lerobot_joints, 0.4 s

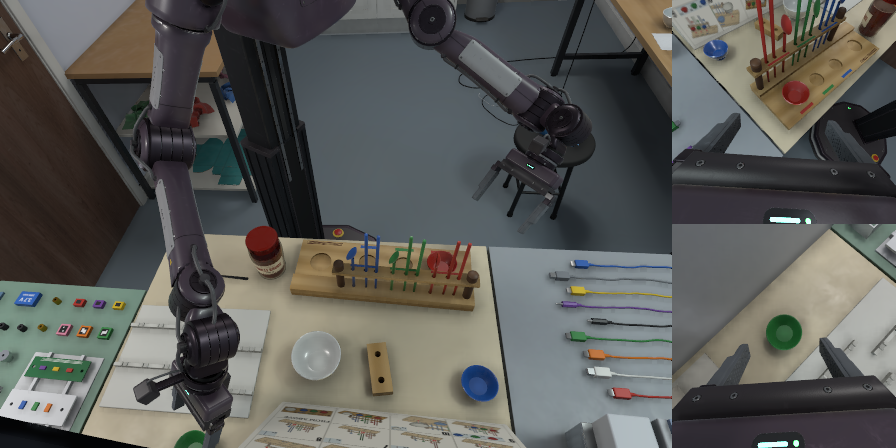R joints -17 26 31 77 -3 -68 80, 272 -671 106, -11 -49 -87, -98 21 1, 90. L joints 40 -16 38 32 -46 -88 -79, 542 -8 157, -24 -66 -71, -94 34 0, 110. Torso joints 945. Base. Camera 623 -640 831, -41 49 -77, 82 57 -9
{"right_j1.pos": -16.8, "right_j2.pos": 25.8, "right_j3.pos": 31.5, "right_j4.pos": 77.3, "right_j5.pos": -3.2, "right_j6.pos": -68.1, "right_j7.pos": 80.1, "right_grip.pos": 81, "left_j1.pos": 40.4, "left_j2.pos": -15.5, "left_j3.pos": 38.1, "left_j4.pos": 31.8, "left_j5.pos": -46.2, "left_j6.pos": -87.9, "left_j7.pos": -78.8, "left_grip.pos": 100, "t1.pos": 944.9, "forward.pos": 0.0, "left.pos": 0.0, "turn_left.pos": 0.0}

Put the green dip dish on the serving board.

{"right_j1.pos": -14.5, "right_j2.pos": 27.8, "right_j3.pos": 28.5, "right_j4.pos": 68.9, "right_j5.pos": -3.6, "right_j6.pos": -62.1, "right_j7.pos": 82.4, "right_grip.pos": 81, "left_j1.pos": 40.4, "left_j2.pos": -15.6, "left_j3.pos": 38.3, "left_j4.pos": 31.9, "left_j5.pos": -46.3, "left_j6.pos": -88.1, "left_j7.pos": -78.8, "left_grip.pos": 100, "t1.pos": 944.6, "forward.pos": 0.0, "left.pos": 0.0, "turn_left.pos": 0.0}
